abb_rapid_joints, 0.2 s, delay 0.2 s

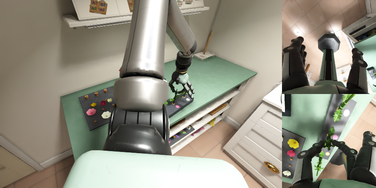R joints -1 131 -124 101 29 25 -75, -121 -714 141, -5 -9 -99, -92 39 1, 19, tips 0 -21 146, 23 92 138, 0 16 146, -23 95 136. L joints 137 13 -114 99 -71 44 -96, 484 33 333, 0 0 -100, 0 -100 0, 126, tips 0 76 145, 23 -74 147, 0 -74 147, -23 -74 147. Torso joints 669. Base. Head -86 41. Camera 58 -87 644, 5 -75 -65, -100 -7 0
T_ROB_R: MoveAbsJ [-1.0,130.7,-124.1,101.3,28.9,25.4,-75.0], vmax, fine, tool0;
T_ROB_R: g_MoveTo 19.0;
T_ROB_R: Set_thumb [0.0,-21.0,145.6];
T_ROB_R: Set_index [23.0,91.7,137.8];
T_ROB_R: Set_middle [0.0,15.7,146.4];
T_ROB_R: Set_ring [-23.0,94.8,135.8];
T_ROB_L: MoveAbsJ [137.3,12.5,-114.1,98.6,-70.8,43.6,-96.4], vmax, fine, tool0;
T_ROB_L: g_MoveTo 126.1;
T_ROB_L: Set_thumb [0.0,75.7,144.9];
T_ROB_L: Set_index [23.0,-74.0,146.6];
T_ROB_L: Set_middle [0.0,-74.0,146.6];
T_ROB_L: Set_ring [-23.0,-74.0,146.6];
Set_torso [668.6];
Set_base [0.0,0.0,0.0];
Set_head [-85.8,40.7];

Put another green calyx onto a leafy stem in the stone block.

T_ROB_R: g_MoveTo 21.3;
T_ROB_R: Set_thumb [0.0,-22.0,145.6];
T_ROB_R: Set_middle [0.0,17.0,146.5];
T_ROB_R: Set_ring [-23.0,94.7,136.4];
Set_base [0.0,0.1,0.0];
